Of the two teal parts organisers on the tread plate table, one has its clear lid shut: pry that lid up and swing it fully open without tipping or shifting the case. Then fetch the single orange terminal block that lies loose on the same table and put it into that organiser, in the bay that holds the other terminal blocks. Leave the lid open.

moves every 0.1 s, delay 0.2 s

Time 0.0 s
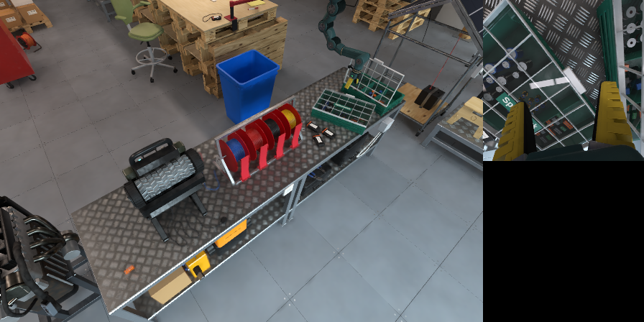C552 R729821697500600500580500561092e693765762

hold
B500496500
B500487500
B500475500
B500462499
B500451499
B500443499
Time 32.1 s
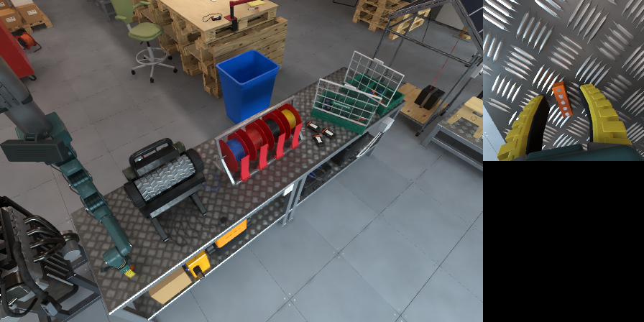C552 R344869348500600500435500576044e309795413

hold
R500500500
R500499500
R500488500
R500473500500501500500
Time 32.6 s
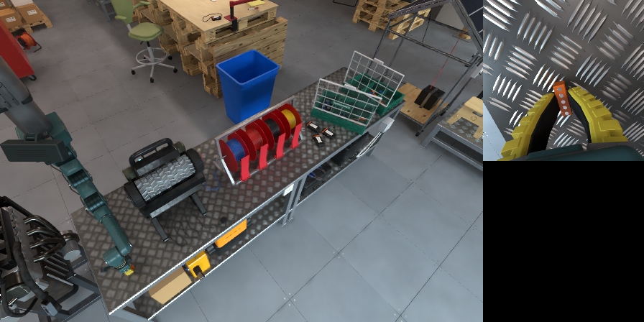C552 R344869348500600500435500576013e309795413

R500459499500504500497
R500453500500508500500
R500452500501513500497
R501454501501516500500
R502459501501518500500
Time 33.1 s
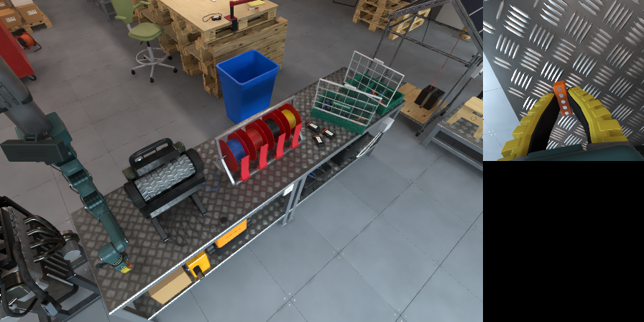C552 R343853348500600499439501579013e307794414

R503464502501518500500
R505468502501518501500
R507471502500518501500
R507473502500518500500
R507475503500517500500
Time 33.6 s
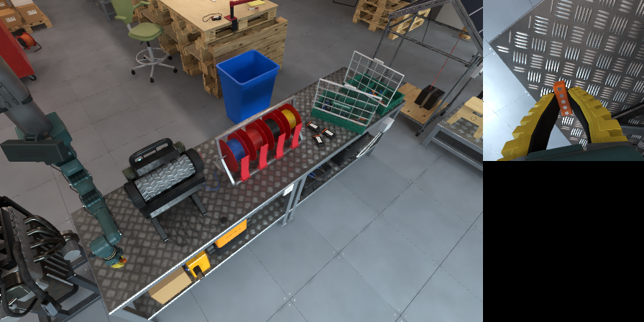C552 R345833349500600500467500594013e309788413

R507475503500517500500
R508476503501517500500
R506477502501517500500
R506480502500515500500
R504485502500510500500
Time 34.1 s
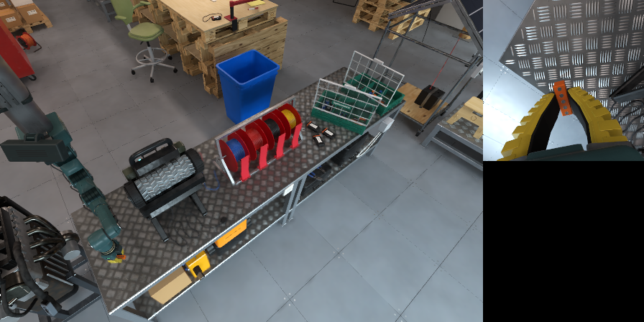C552 R349818351500600500502500600013e312780412

R503490502500506500500
R501495500500503500500
hold
R500500500
hold
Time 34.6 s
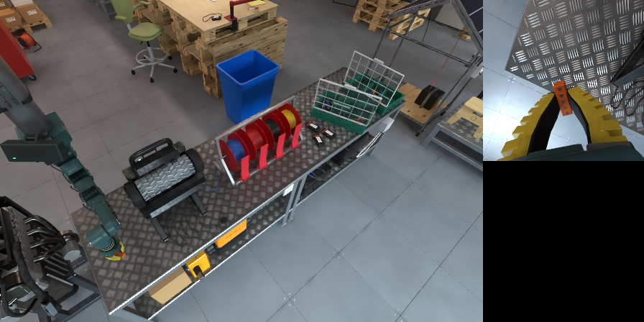C552 R351812351500600499517501599013e314777412

hold
R500498500
R500495500e500494500
R500491500e500489500
R500487500e500485500
R500484500e500483500
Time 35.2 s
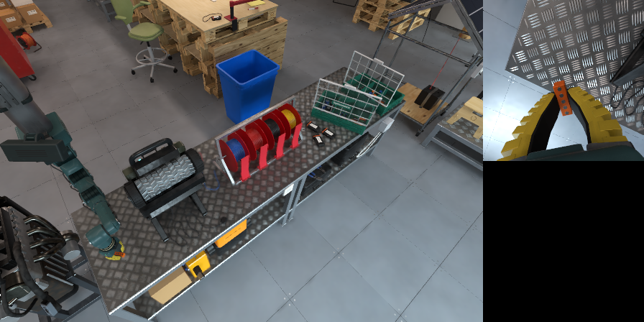C552 R351810351500600499516501599013e314775412

R500480500e500479499
R500476500e500476499
R500473500e501475499
R500472500e501475499
R500474500e501476499
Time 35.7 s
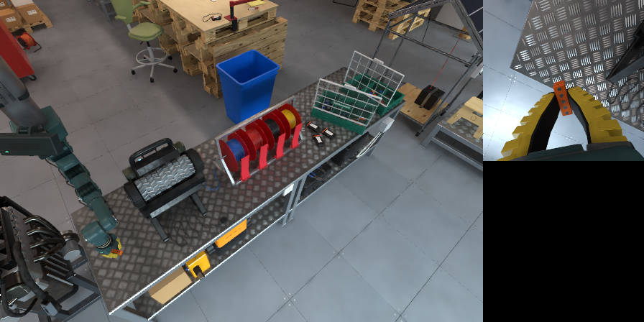C552 R351799351500600499516500599013e314763412

R500477500e501477499
R500479500e500478499
R500479500e500478500
R500478500e500478500
R500479500e500479500
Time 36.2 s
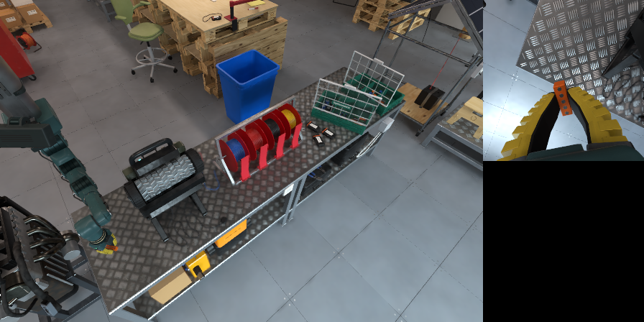C552 R351788351500600500516500599013e314754412

R500480500e500480499
R500481500e500480499
R500479500e500479499
R500480500e500480500
R500481500e500481500
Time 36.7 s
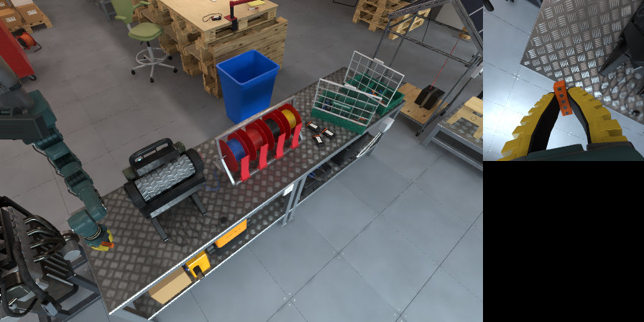C552 R351775351500600500516500599013e314740412

R500481500e500481499
R500482500e500482499
R500482500e500482499
R500483500e500482500
R500482500e500481500
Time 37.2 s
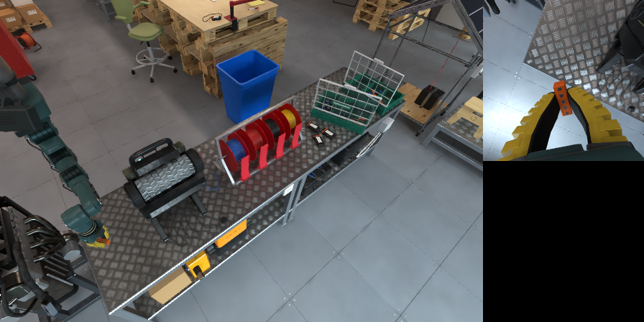C552 R351765351500600499516500599013e314730412

R500480500e500480500
R500481500e501481499
R500482500e501483499
R500484500e500484499
R501485500e500484500
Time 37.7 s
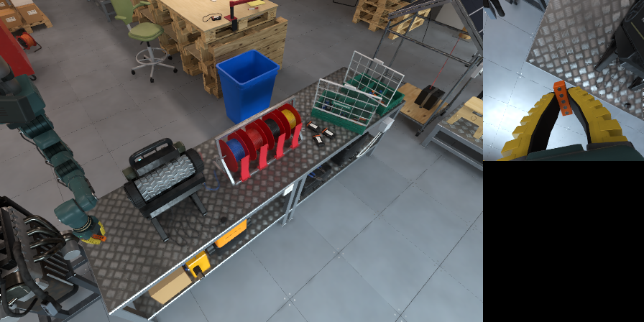C552 R351755351500600499516501599013e314721412

R500485500e500484500
R500484500e500484500
R500484500e500484500
R500484500e500483500
R500483500e500483500
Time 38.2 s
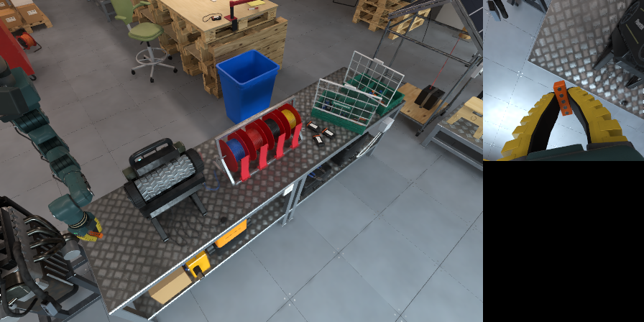C552 R351747351500600499516501599013e314712412

R500483500e500484500
R500485500e500485500
R500485500e500485500
R500486500e500485500
R500484500e500484500
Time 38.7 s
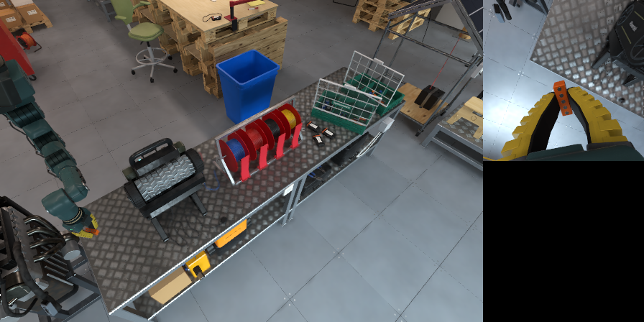C552 R351739351500600499516501599013e314705412

R500484500e500484500
R500485500e500485500
R500489500e499487500
R500493500e499490501
R500496500e500495500
